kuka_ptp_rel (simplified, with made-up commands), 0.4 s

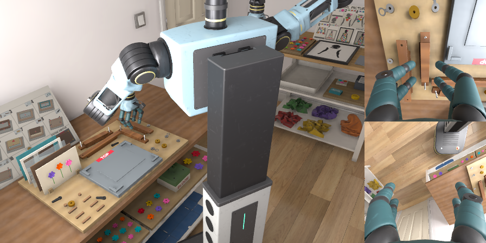R joints 20 115 -13 126 -66 83 118, 342 -370 424, 0 0 -100, 0 100 0, 112, tips 19 -66 131, 19 66 131, -19 66 131, -19 -66 131. L joints 34 28 -49 81 43 -88 -24, 482 184 103, -1 1 -100, -50 87 1, 37, tips 19 27 131, 19 -27 131, -19 -27 131, -19 26 131. Torso joints 830. Base. Camera -734 470 904, 76 -34 -55, -43 -90 -4

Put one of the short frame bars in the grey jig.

L: PTP_REL {A1 -0.28, A2 -0.56, A3 -0.32, A4 -1.51, A5 -0.43, A6 1.29, A7 -0.42}
L: GRIP(36.9)
